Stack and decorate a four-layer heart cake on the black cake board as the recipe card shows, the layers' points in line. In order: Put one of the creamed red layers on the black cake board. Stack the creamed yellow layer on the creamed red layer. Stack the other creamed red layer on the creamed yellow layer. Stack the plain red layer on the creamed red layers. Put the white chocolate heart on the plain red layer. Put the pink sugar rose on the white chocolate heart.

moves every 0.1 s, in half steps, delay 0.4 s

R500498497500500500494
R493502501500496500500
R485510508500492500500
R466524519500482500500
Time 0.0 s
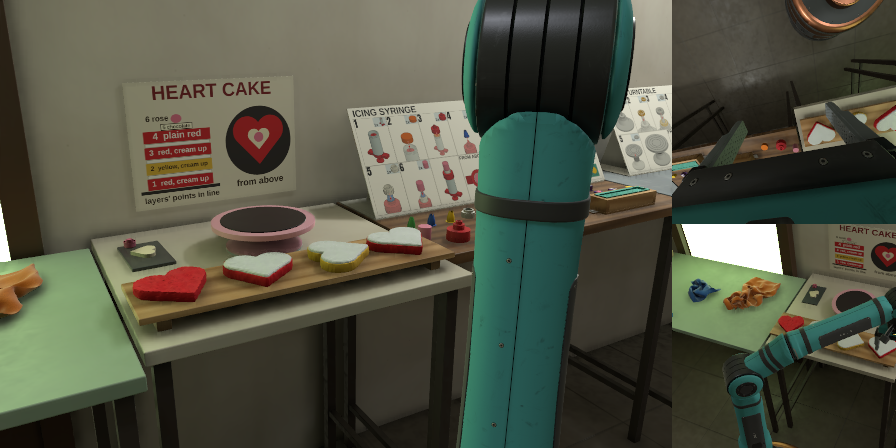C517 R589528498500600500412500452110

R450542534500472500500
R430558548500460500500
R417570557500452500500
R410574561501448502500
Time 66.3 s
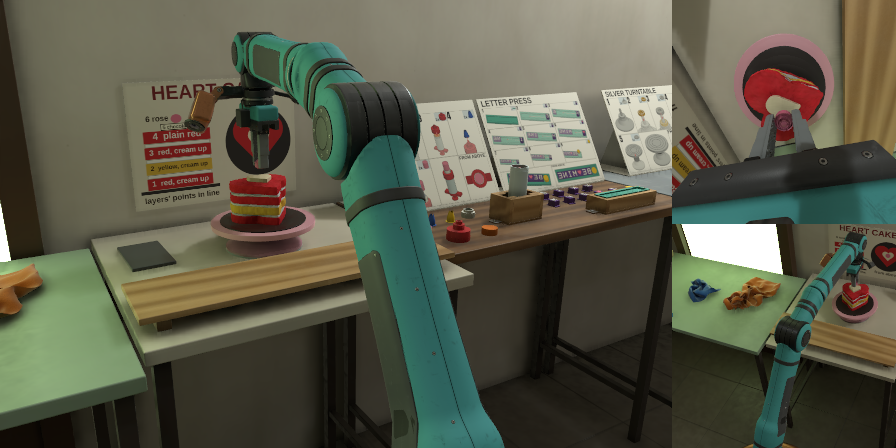C517 R459566569500600500548500412022

hold
hold
hold
R500498497500500500533
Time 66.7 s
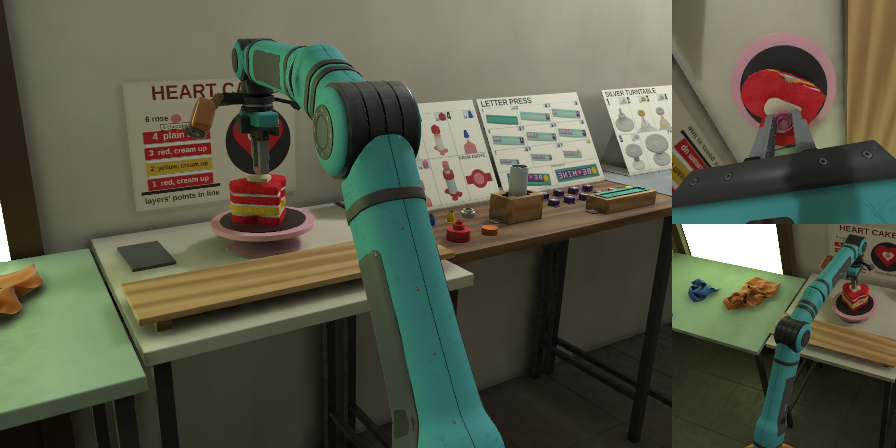C517 R459570569500600500548500412022

hold
hold
hold
R499494498
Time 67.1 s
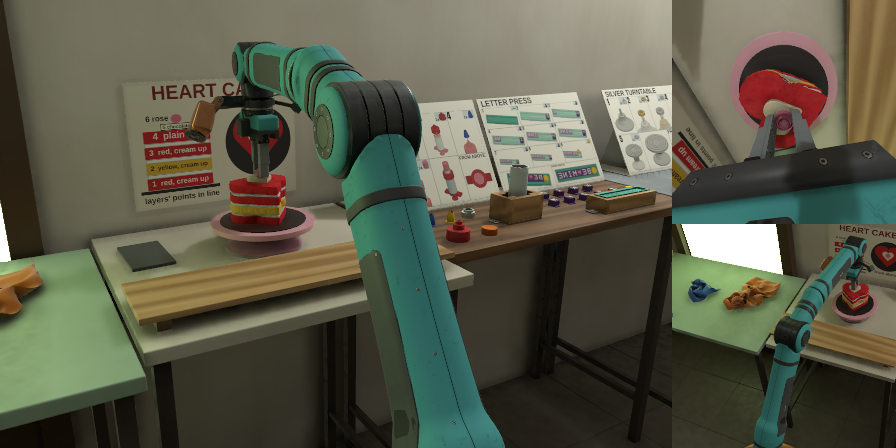C517 R459571569500600500548500412022

R499484498
R500470497
R502440496
R505414490
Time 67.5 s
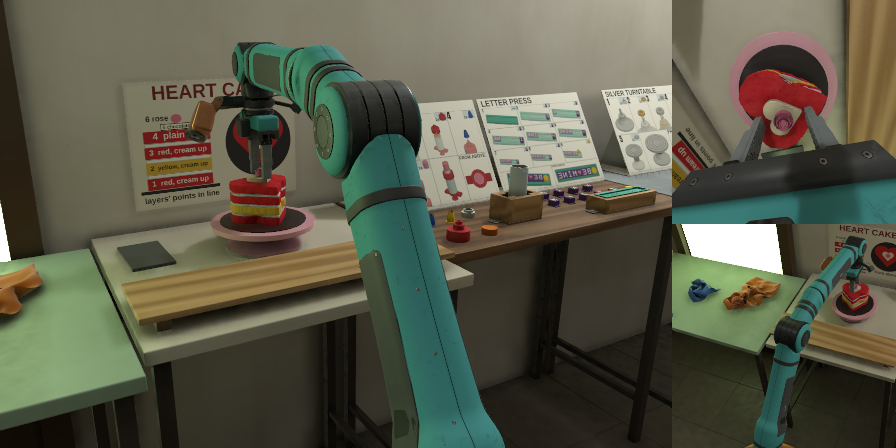C517 R459571569500600500548500412055

R512396474
R519396454
R528416432
R533440420
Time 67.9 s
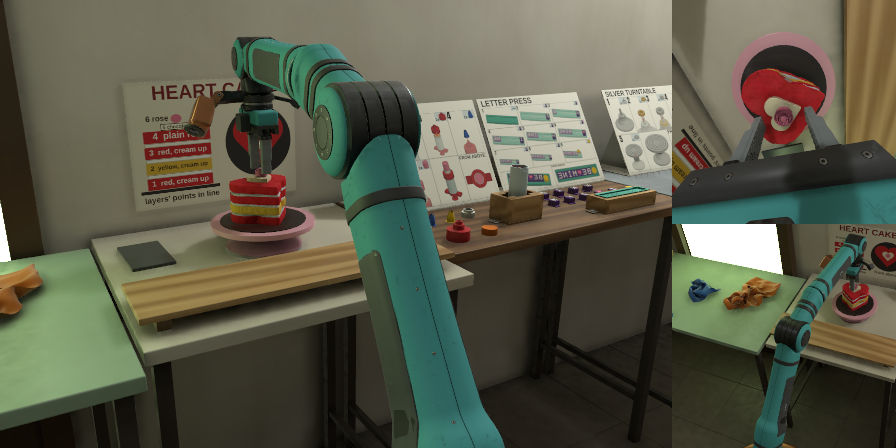C517 R459566569500600500548500412055

R530468428
R522484446
R510496469
hold
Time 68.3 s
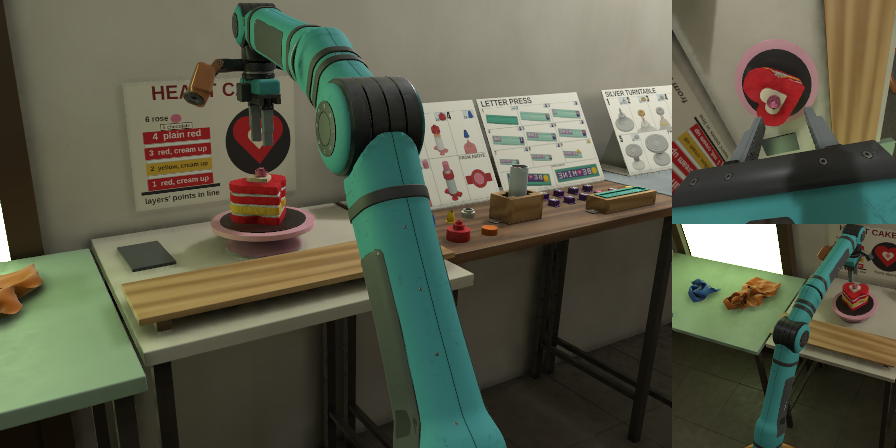C517 R462550562500600500548500412055

hold
hold
hold
hold
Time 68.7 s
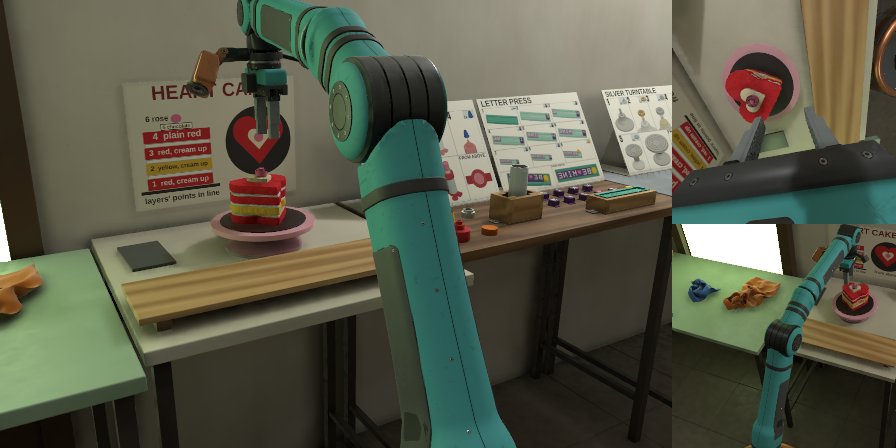C517 R466548553500600500548500412055

hold
hold
hold
hold
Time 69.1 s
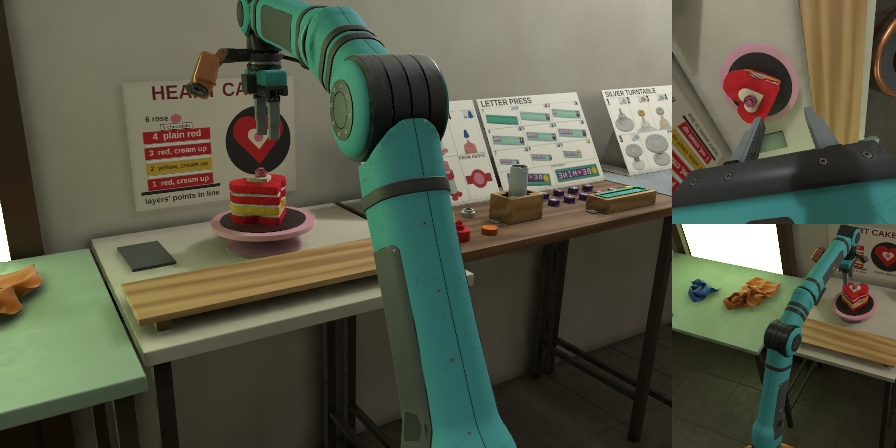C517 R466548553500600500548500412055

hold
hold
hold
hold
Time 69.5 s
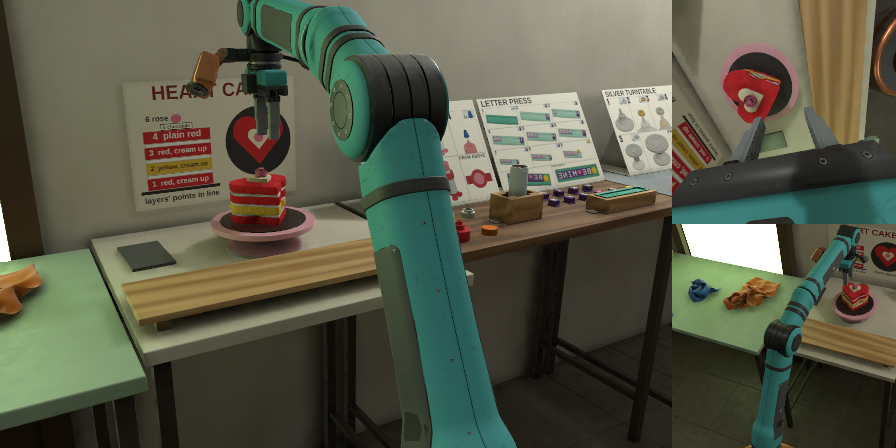C517 R466547553500600500548500412055

done
